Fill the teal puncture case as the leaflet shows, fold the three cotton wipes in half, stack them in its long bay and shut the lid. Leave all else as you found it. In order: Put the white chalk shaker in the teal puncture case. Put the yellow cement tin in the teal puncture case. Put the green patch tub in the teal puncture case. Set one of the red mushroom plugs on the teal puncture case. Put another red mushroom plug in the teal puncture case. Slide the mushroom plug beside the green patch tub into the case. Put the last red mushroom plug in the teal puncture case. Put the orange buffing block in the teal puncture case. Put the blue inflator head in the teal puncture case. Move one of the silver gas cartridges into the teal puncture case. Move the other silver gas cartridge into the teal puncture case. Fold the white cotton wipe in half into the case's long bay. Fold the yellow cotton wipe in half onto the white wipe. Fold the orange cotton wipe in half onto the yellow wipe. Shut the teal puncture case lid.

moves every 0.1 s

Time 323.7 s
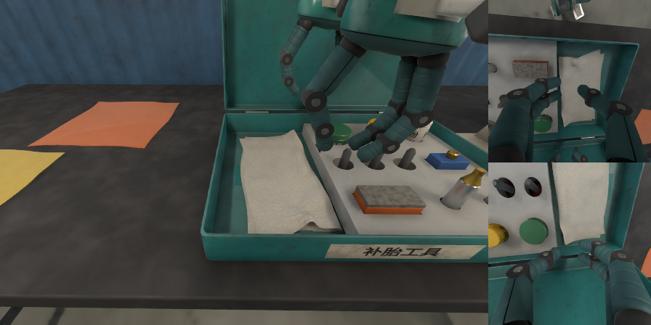C538 R529528341489599500401489499024t500479645i512521646m488520646e602460307 L528528297489599500401489500024t500521645i512479646m488480646e484435255 E474537

R500499500 L500499500
hold
hold
hold
B501502500
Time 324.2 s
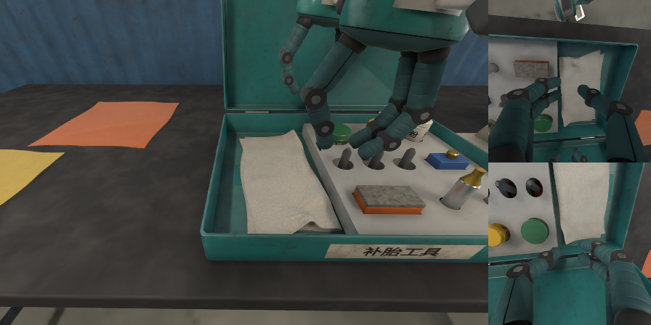C538 R529527341489599500401489499024t500479645i512521646m488520646e601460307 L528527297489599500401489500024t500521645i512479646m488480646e483435255 E474537

B502505500
B504509500
B506513500
B508516500
B509519501
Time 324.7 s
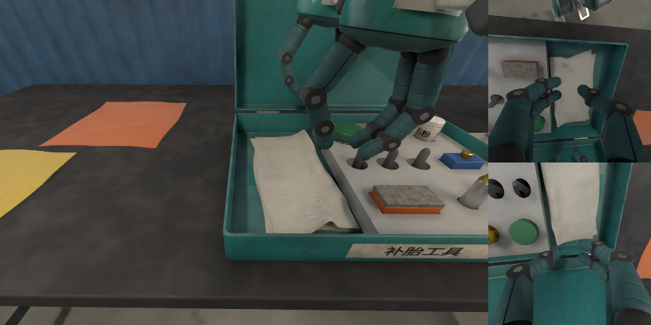C538 R529527341489599500401489499024t500479645i512521646m488520646e602460307 L528527297489599500401489500024t500521645i512479646m488480646e484435255 E474537

B511522501
B512525500
L499500500 B513528500
B514531501
B516532501
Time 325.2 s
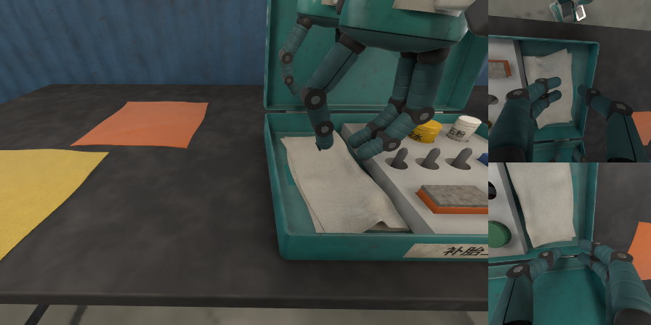C538 R529527341489599500401489499024t500479645i512521646m488520646e603460307 L528527297489599500401489500024t500521645i512479646m488480646e485435255 E474537

B517534500
B517536500
B517537501
B518538501
B518539501
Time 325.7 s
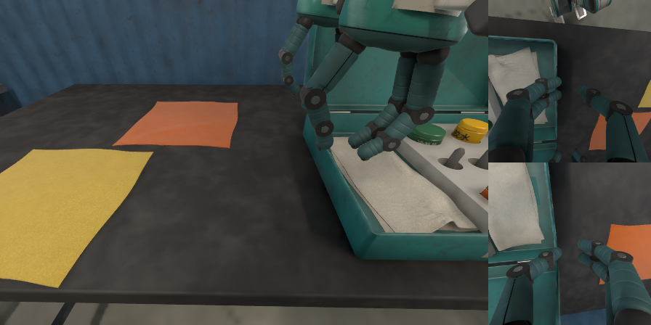C538 R529527341489599500401489499024t500479645i512521646m488520646e604460307 L528527297489599500401489500024t500521645i512479646m488480646e486435256 E474537

B518538500
B519538500
B518538501
B517537501
B517536501
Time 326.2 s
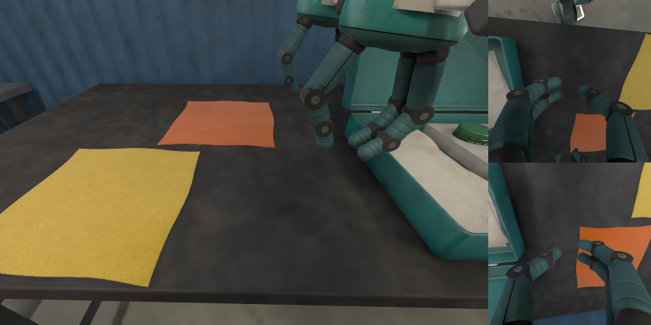C538 R529527341490599500401490499024t500479645i512521646m488520646e604460307 L528527297489599500401489500024t500521645i512479646m488480646e486435255 E474537

B517535500
B516533500
B514530501
B513528501
B512526500
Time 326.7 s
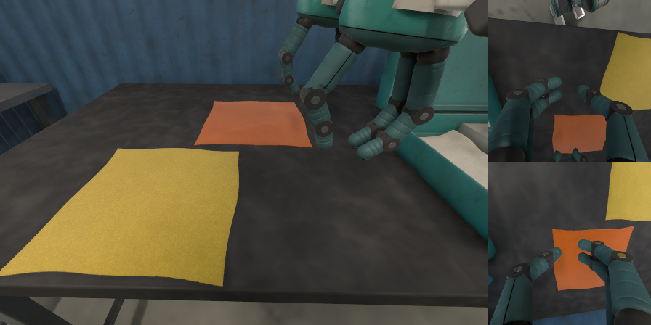C538 R529527341489599500401489499024t500479645i512521646m488520646e603460307 L528527297489599500401489500024t500521645i512479646m488480646e485435255 E474537

B511523500
B510519501
B508516501
B506513500
B504509500
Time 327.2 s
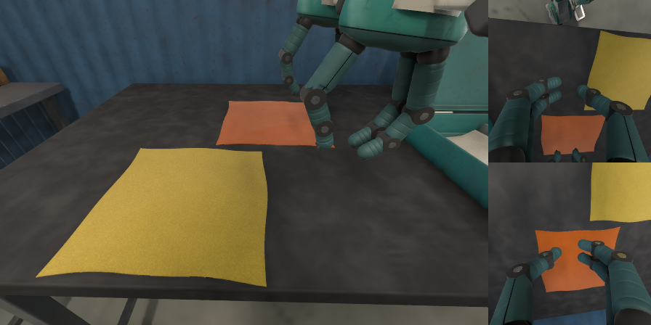C538 R529527341490599500401490499024t500479645i512521646m488520646e602460307 L528527297489599500401489500024t500521645i512479646m488480646e484435255 E474537

B503506500
hold
hold
hold
hold
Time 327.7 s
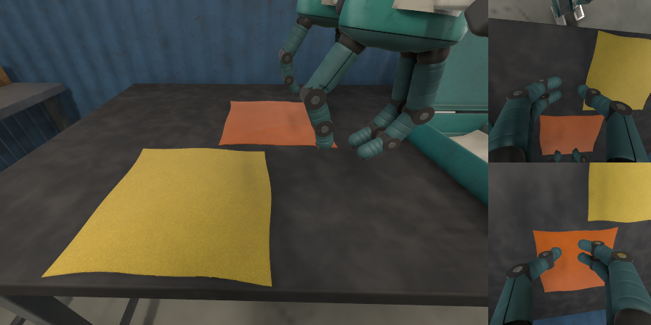C538 R529527341489599500401489499024t500479645i512521646m488520646e601460307 L528527297489599500401489500024t500521645i512479646m488480646e483435255 E474537

hold
hold
R492501498t500491500i500509500m500509500 L491501498t500509500i500492500m500491500
R483503496500501499500t500488500i500512500m500512500 L482502495500500499500t500512500i500489500m500488500
R473504495500501498500 L472503493500501498500t500511500
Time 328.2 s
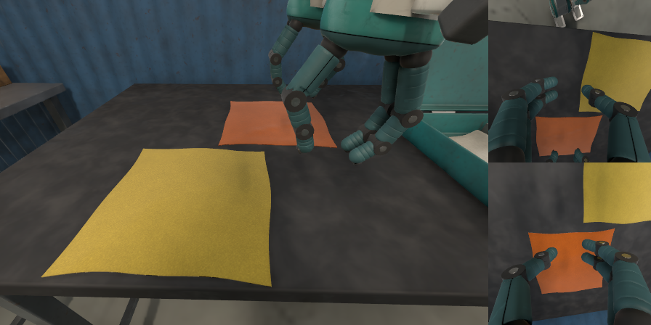C538 R524528340490600501400490500041t500471645i512529646m488528647e598461308 L523528296490600500400490500040t500529645i512472646m488472646e480432256 E474537

R468505494500501498500 L466503492500501497500i500494500
R466506492500501497500 L463504491500501497500
R465506492 L463504491500501498500
R466505493500501498500 L464504491499501498500
R466505493500501498500 L463504491499501498500
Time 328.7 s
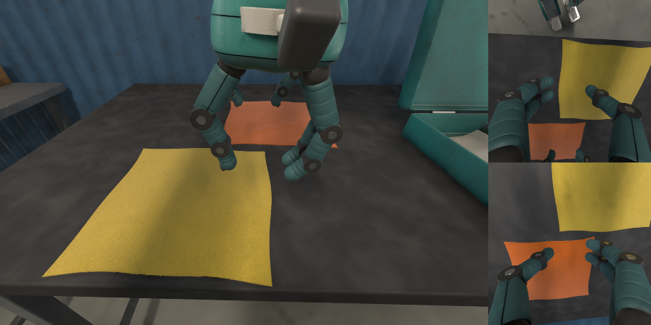C538 R506531336495600500400495502048t500467645i512532646m488532646e582465314 L503530291495600500400495502047t500533645i512468646m488468646e463424255 E474537

R465506493500501498500e465503506 L463504491500501498500
R466506492500501498500 L463504491500501498500
R466506492500501498500 L464504491500501498500
R468508493500501498500 L466506491500501498500
R473513494500501498500 L471511493
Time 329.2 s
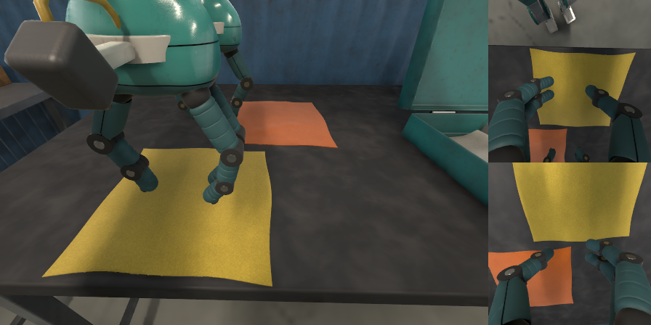C538 R488535332499600500400499504048t500467645i512532646m488532646e562468316 L484533285499600500400499504048t500533645i512468646m488468646e447420252 E474537

R480520495 L478516494499500499500
R487527497 L486523495
R492532498 L492527496
R496526499500500500500 L497523498
R497518499 L498515499
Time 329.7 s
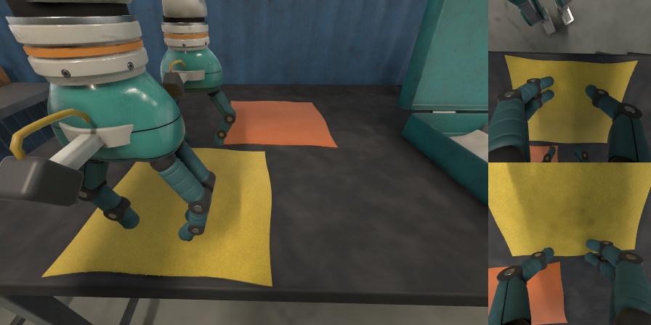C538 R482549330500600500400500504048t500467645i512532646m488532646e554476314 L478545283500600499400500504048t500533645i512468646m488468646e444426254 E474537

R499508499 L499507499
R500503499
hold
hold
R500504499
R500508498
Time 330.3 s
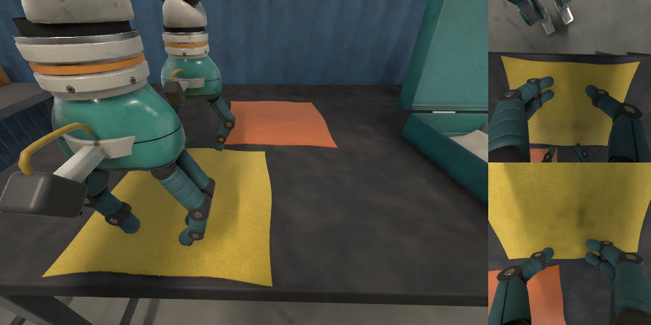C538 R482551330500600500400500504048t500467645i512532646m488532646e554477314 L478546283500600500400500504048t500533645i512468646m488468646e445427255 E474537

R500510498e499502500
R501508499
R501504500499500500500
R500502500
hold
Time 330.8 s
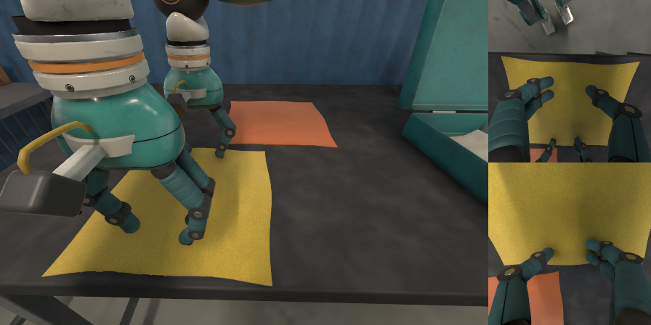C538 R482554330500600499400500504048t500467645i512532646m488532646e553478314 L478546283500600500400500504048t500533645i512468646m488468646e445427255 E474537

hold
hold
R500501500
R500503500
R500504500
R500505500
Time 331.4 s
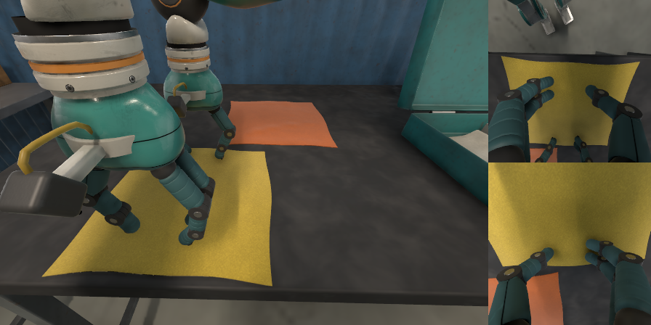C538 R482555330500600500400500504048t500467645i512532646m488532646e553479314 L478546283500600500400500504048t500533645i512468646m488468646e445427255 E474537

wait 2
L500500501
Ri500500501m500501501
R501504500
hold
Rt500501501
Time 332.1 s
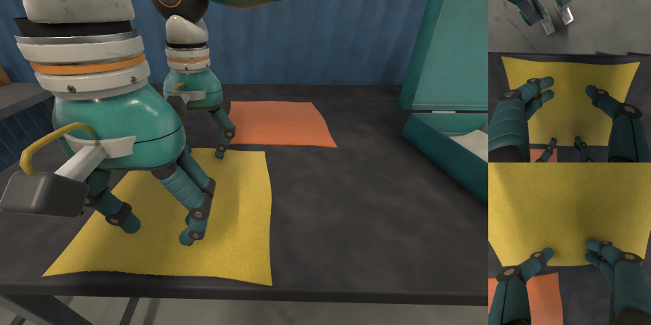C538 R482555330500600500400500504048t500467645i512532647m488531647e553479314 L478546283500600499400500504048t500533645i512468646m488468646e445427255 E474537

Rm500502501
R501504500
hold
Rt500505500i500495500m500496500
R500504500t500506500m500495500
Ri500494500
Rt500501500i500494500m500494500
R500504500i500494500
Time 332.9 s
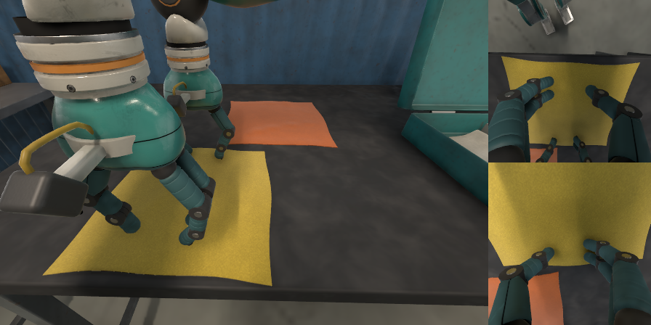C538 R482555330500600500400500504045t500467646i512528647m488529647e553479314 L478546283500600500400500504048t500533645i512468646m488468646e445427255 E474537

Rt500501499i500494499m500494499
Ri500494499m500494499
Rt500501499i500493499m500494499
Ri500494500m500495500
Ri500499500m500496500
Rt500501500m500496500
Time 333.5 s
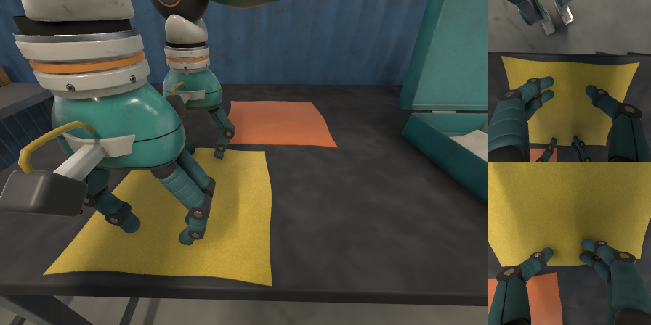C538 R482555330500600499400500504041t500466645i512526647m488522646e553479314 L478546283500600500400500504048t500533645i512468646m488468646e445427255 E474537

Rm500495500
R502504500
R502505500m500495500
hold
Rt500505499i500495499m500496499
Rt500518496i500486496m500487495
Rt500530490i500478492m500478491
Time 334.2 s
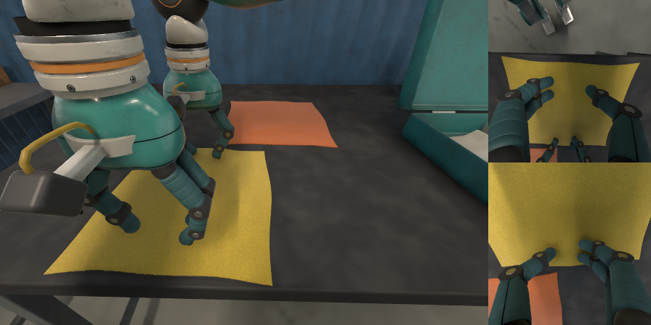C538 R482555330500600500400500504026t500474644i512518645m488516645e553479314 L478546283500600500400500504048t500533645i512468646m488468646e445427255 E474537

Rt500531488i500477491m500474489
Rt500524489i500482493m500480492
Rt500513495i500487496m500486496
R500502499t500513495
R500503499i500488496m500486495
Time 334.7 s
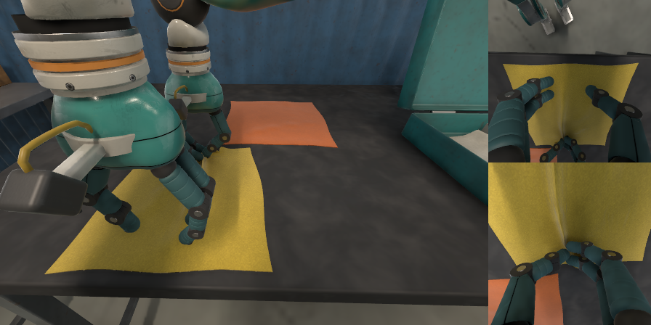C538 R482556330500600500400500504000t500492639i512503641m488501642e553479314 L478546283500600500400500504048t500533645i512468646m488468646e445427255 E474537

Rt500515493i500488495m500485493
Rt500516492i500487494
R500504500500500500500t500517492i500487494m500484492
hold
R500500500i500487494m500484492
Rt500518490i500486493
R501500500m500483491
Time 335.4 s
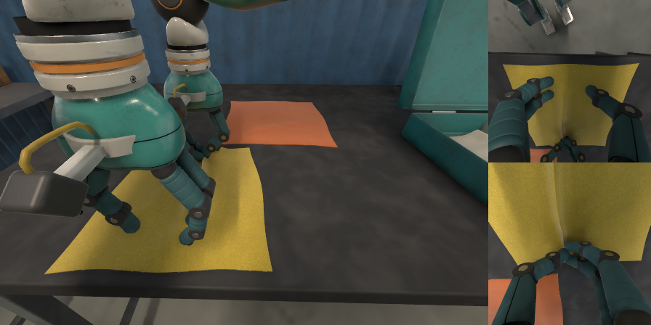C538 R482555329500600500400500504000t500492641i512502643m488499643e553479314 L478546283500600499400500504048t500533645i512468646m488468646e445427255 E474537

R501498500t500519490i500485493
R500497500t500518490i500486493
Rt500510495i500495497m500494496
R498499500500500499500t500493502i500512502m500514502
Rt500481504i500524503m500527503
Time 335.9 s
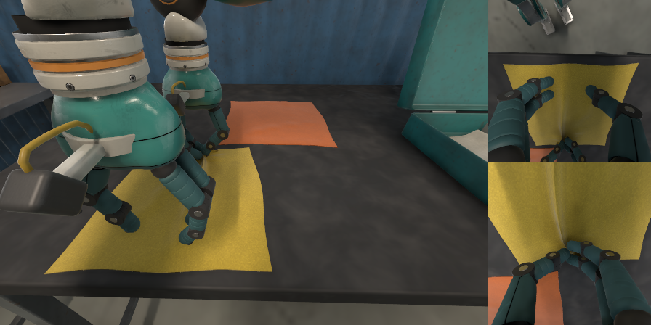C538 R482554329501600500400501504000t500490641i512507644m488504644e553478314 L478546283500600500400500504048t500533645i512468646m488468646e445427255 E474537

R497500500t500477505i500526503m500529503
R498500500500500499500t500483503i500518502m500521502
R498500500t500493501
R498500500i500502500m500503500
R497500500500500499500
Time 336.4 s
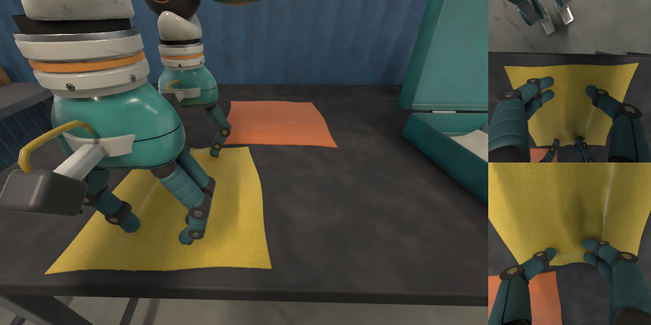C538 R481554330502600500400502504041t500470645i512528647m488529647e551478314 L478546283500600500400500504048t500533645i512468646m488468646e445427255 E474537

R497500500m500499500
hold
R498500500500500499500
R497500500
hold
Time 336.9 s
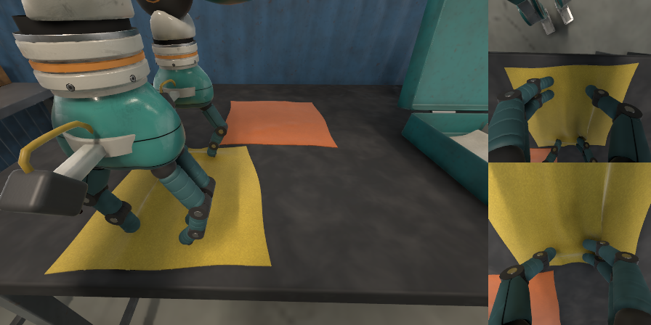C538 R479554329503600500400503504040t500470645i512527646m488527647e548478313 L478546283500600500400500504048t500533645i512468646m488468646e445427255 E474537

hold
Rm500501500
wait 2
R500500500500500503500
R501500500500500506500m500501500
R501500500500500507500
R501500500500500506500
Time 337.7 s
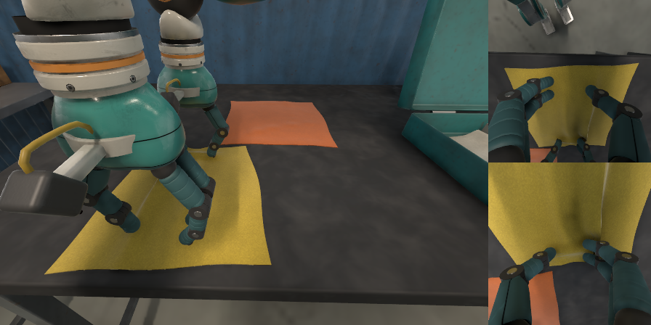C538 R479554330496600500400496504041t500470645i512527646m488528647e553479314 L478546283500600500400500504048t500533645i512468646m488468646e445427255 E474537

hold
R500500500500500501500
hold
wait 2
R500501500
R500502500
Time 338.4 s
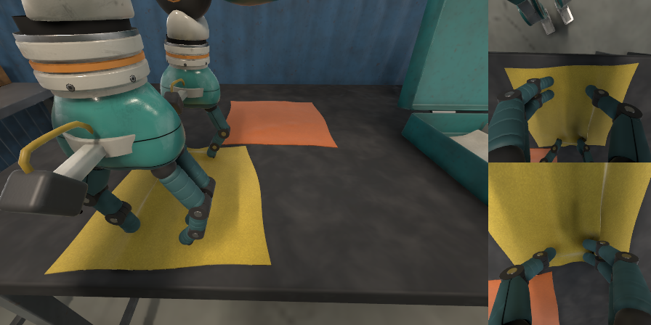C538 R479554330493600500400493504041t500470645i512527646m488528647e555479314 L478546283500600500400500504048t500533645i512468646m488468646e445427255 E474537

R500503500
R500503500
R502503499
R504503499
R507503498
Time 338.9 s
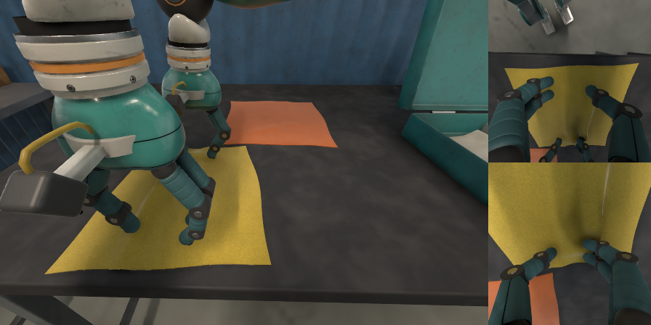C538 R480555330493600500400493504039t500472645i512527646m488528647e555480314 L478546283500600500400500504048t500533645i512468646m488468646e445427255 E474537

R509502498
R510502498
R511503498t500496501
R511503498t500495502
R511503498t500493502
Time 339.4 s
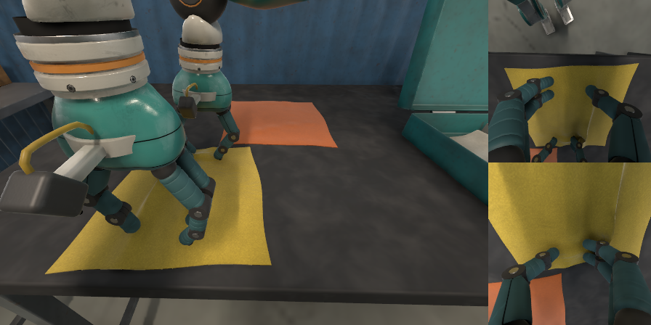C538 R484555329493600500400493504035t500476644i512527646m488528647e560480315 L478546283500600500400500504048t500533645i512468646m488468646e445427255 E474537

R512503498t500492502
R512503498t500490502
R511503498
R510504498t500489502
R509504498t500489503
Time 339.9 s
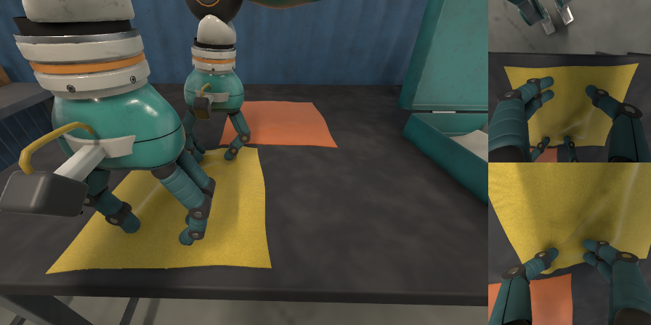C538 R489555328493600500400493504037t500474644i512527646m488528647e565479315 L478546283500600500400500504048t500533645i512468646m488468646e445427255 E474537

R508503499t500488503
R506503499
Rt500488502
hold
hold
R502500500t500501500i500498500m500497500
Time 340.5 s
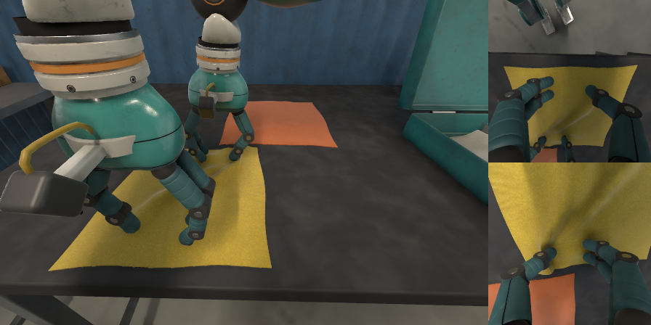C538 R490554327493600500400493504040t500471646i512527646m488528647e566479315 L478546283500600500400500504048t500533645i512468646m488468646e445427255 E474537

R502499500500500499500t500512497i500491498m500491498
R500497500500500499500t500523493i500485496m500484496
R496495500500500499500t500525491i500483495m500483495
R493496501500500498500t500492502i500506501m500505501
R491499502500500498500i500511503m500511503
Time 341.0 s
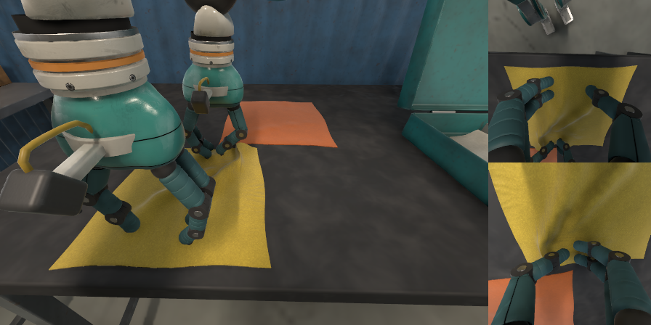C538 R489553328496600500400496504014t500486642i512517644m488517644e564478315 L478546283500600500400500504048t500533645i512468646m488468646e445427255 E474537

R494500502
Rt500492502
R500500500
R500500500 L500500500
R497500501500500499500
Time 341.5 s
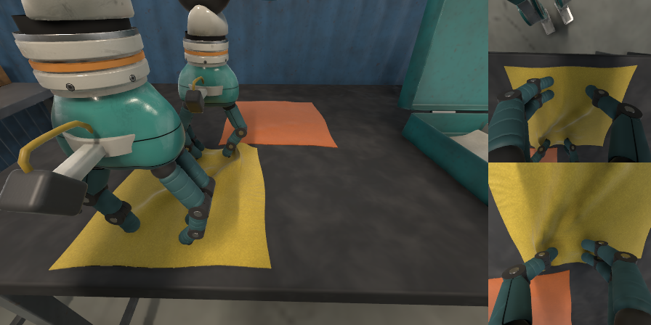C538 R487553328497600500400497504036t500473645i512526646m488526646e561478315 L478546283500600500400500504048t500533645i512468646m488468646e445427255 E474537

R493500502500500498500
R492503502500500498500
R494506501
R497506501500500499500
hold
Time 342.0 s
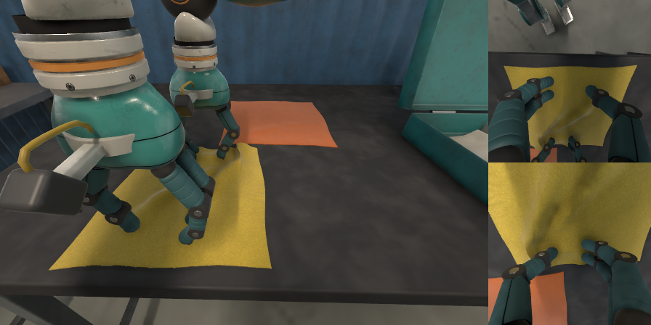C538 R485554329500600500400500504036t500473645i512526646m488526646e556479314 L478546283500600500400500504048t500533645i512468646m488468646e445427255 E474537

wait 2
R500501500
R500503500
R500505500
R500505500
hold
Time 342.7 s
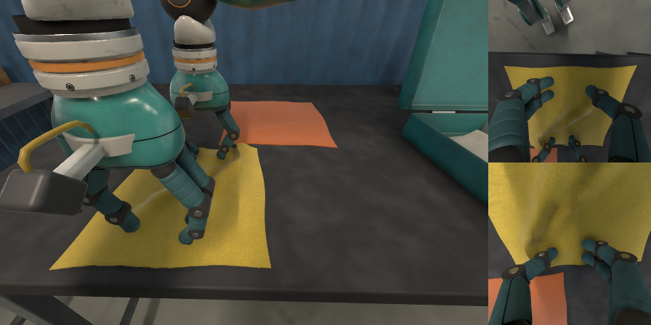C538 R484555329500600500400500504036t500473645i512526646m488526646e556479314 L478546283500600500400500504048t500533645i512468646m488468646e445427255 E474537

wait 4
R500504500i500501501
hold
Rm500501501
hold
hold
Rt500504500i500495500m500495500
R499504500
R498504500i500495500m500495500
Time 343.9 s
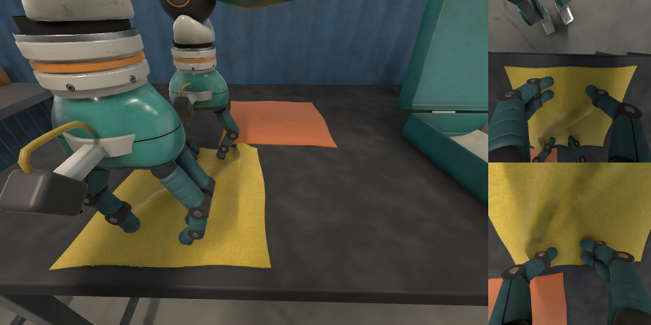C538 R484555329500600500400500504034t500472646i512522647m488524647e556479314 L478546283500600500400500504048t500533645i512468646m488468646e445427255 E474537

R497504500t500501500i500495500m500494500
R496504500t500501500i500495500m500494500
R496504500i500495500m500494500
R497504500t500502500i500495500m500494500
R497504500t500502499i500495500m500494499
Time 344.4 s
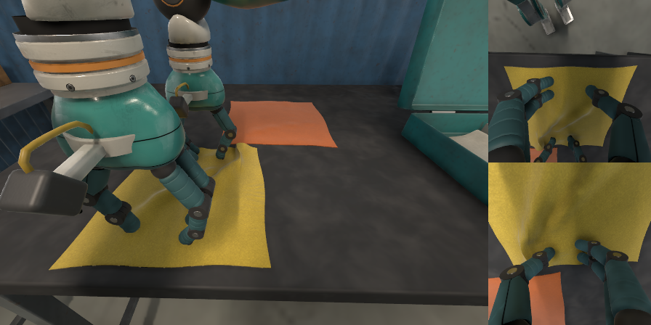C538 R483555329500600500400500504032t500468646i512515647m488518647e554479314 L478546283500600500400500504048t500533645i512468646m488468646e445427255 E474537

R496504500t500502499i500495500m500493499
R496504500t500502499i500495500m500493499
R496503500t500501500i500495500
R497503500t500501500i500495500m500495500
R497503500i500495500m500495500
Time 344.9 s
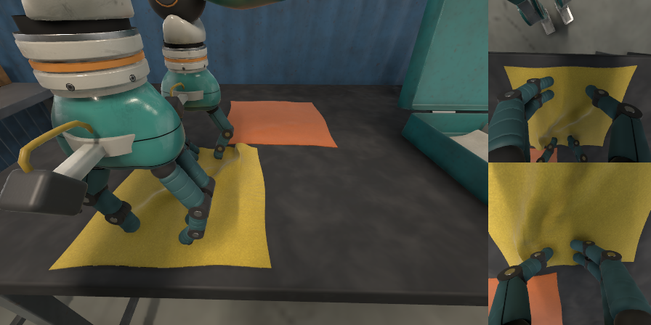C538 R481555329500600500400500504028t500466646i512508647m488512647e553480314 L478546283500600500400500504048t500533645i512468646m488468646e445427255 E474537

R497504500t500501500i500495500m500495500
R497504500i500495500m500495500
R497504500t500501500i500495500m500495500
R497504499t500501499i500495500m500495500
Rm500495500
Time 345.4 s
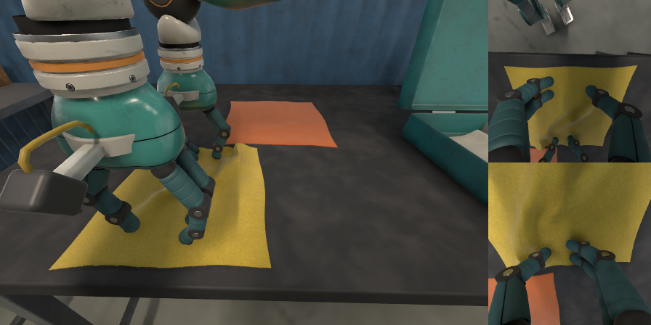C538 R479555329500600501400500504024t500463646i512502647m488505647e551480314 L478546283500600500400500504048t500533645i512468646m488468646e445427255 E474537

Rt500501500m500495500
Rt500503499i500498499m500498499
Rt500516497i500490495m500490495
Rt500529491i500482489m500481489
R501504500t500533489i500479487m500478487
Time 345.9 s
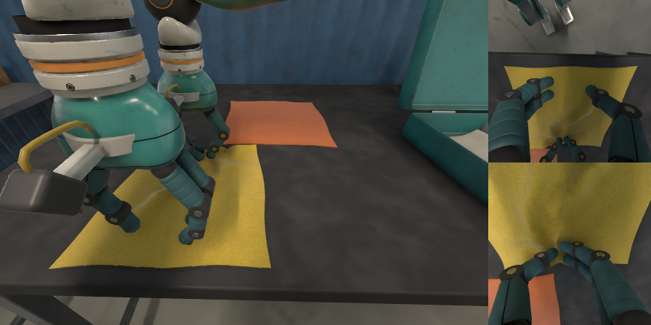C538 R480555329500600500400500504000t500479642i512490641m488493641e551480313 L478546283500600500400500504048t500533645i512468646m488468646e444427255 E474537

Rt500526489m500482490
Rt500519492i500488492m500489494
Rm500491496
Rt500513495i500491495
hold
R500499500t500514494i500491494
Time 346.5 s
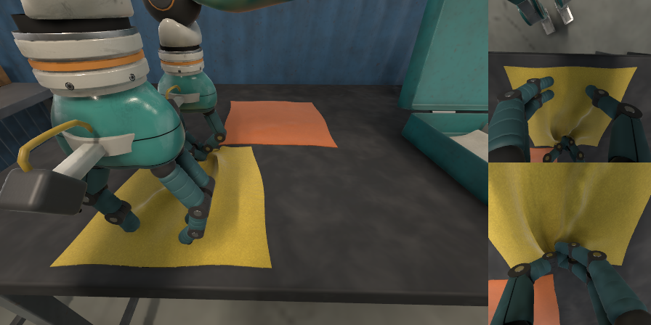C538 R480556329500600500400500504000t500488640i512487640m488486639e551480313 L478546283500600500400500504048t500533645i512468646m488468646e445427255 E474537

R500497500
R500495500m500493495
R500493500t500514493
R500493500
R500493500
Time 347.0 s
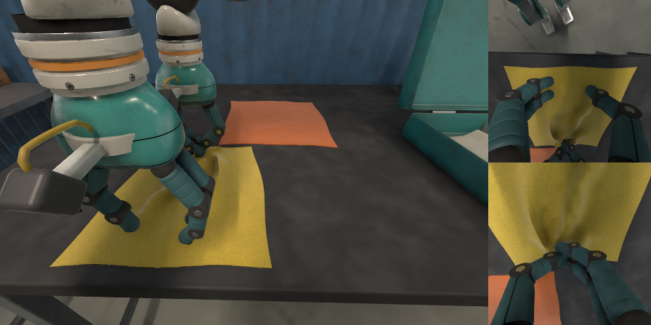C538 R480552329500600500400500504000t500489640i512487640m488486639e551479314 L478546283500600500400500504048t500533645i512468646m488468646e445427255 E474537

R500494500
R500494500t500493505i500513506m500514507
Rt500494505i500517506m500518507
Rt500495505
Rt500498503
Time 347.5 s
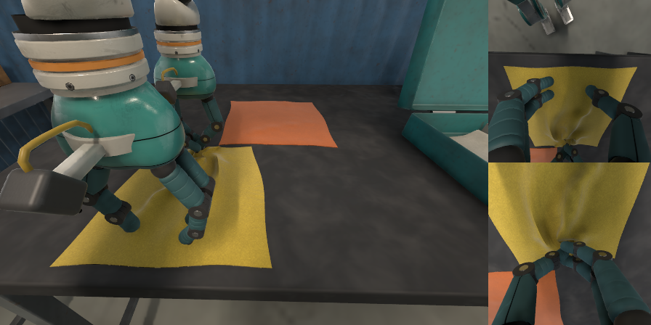C538 R480550329500600500400500504000t500491643i512496643m488493641e552478314 L478546283500600500400500504048t500533645i512468646m488468646e445427255 E474537

R501499500t500494503i500519504m500521505 L500500500
R505498501m500521505
R510497502t500493502i500511501
R516497502t500497501
R520497503t500499500
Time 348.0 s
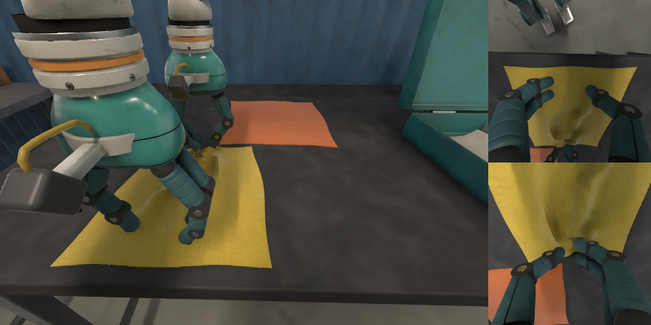C538 R485549330500600500400500504013t500484645i512514646m488514646e556477315 L478546283500600500400500504048t500533645i512468646m488468646e445427255 E474537

R521498502t500501500m500500501
R520500502t500501500
R520501502
R521502501
R520502501m500500499
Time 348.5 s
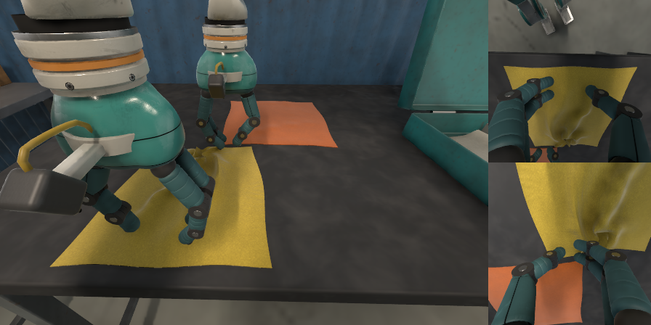C538 R496549331500600500400499504012t500485645i512514646m488514647e567476315 L478546283500600500400500504048t500533645i512468646m488468646e445427255 E474537

R518504501
R513509501
R508513501
R504512501
R501509500
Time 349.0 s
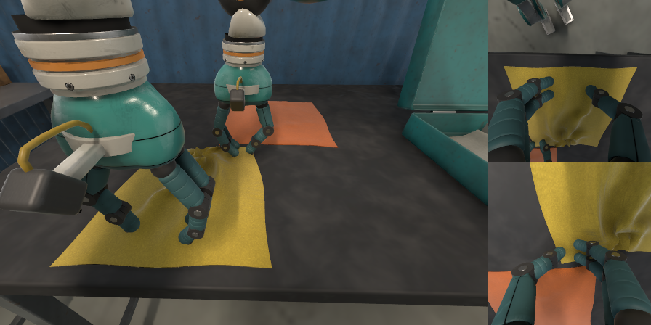C538 R501554331500600500400500504012t500485645i512514646m488514646e573478314 L478546283500600500400500504048t500533645i512468646m488468646e445427255 E474537

hold
R500501500
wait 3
R500501500
R500502500
R500502500
R500503500
R502503500
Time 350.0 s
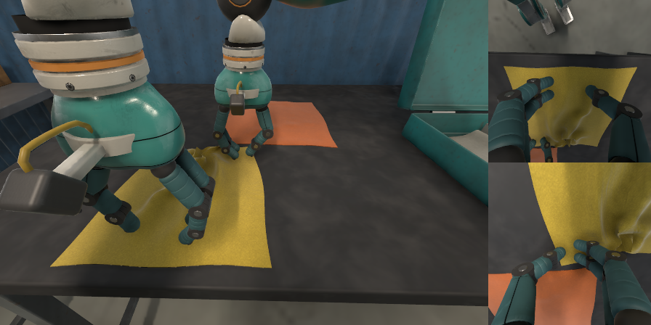C538 R501555331500600500400500504012t500485645i512514646m488514646e572479314 L478546283500600500400500504048t500533645i512468646m488468646e445427255 E474537

R505502499
R507502499
R508502499t500497501
R510502498m500499500
R511502498i500499500
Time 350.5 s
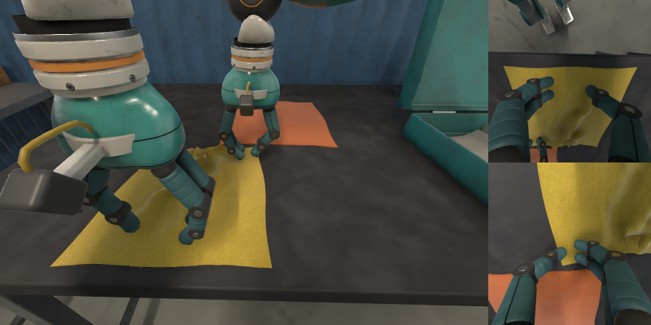C538 R505555331499600500400499504011t500487645i512515647m488515646e575478314 L478546283500600500400500504048t500533645i512468646m488468646e445427255 E474537

R511503498t500496501
R511503498
R512503498t500495502m500498500
R512503499
R512503499m500497500
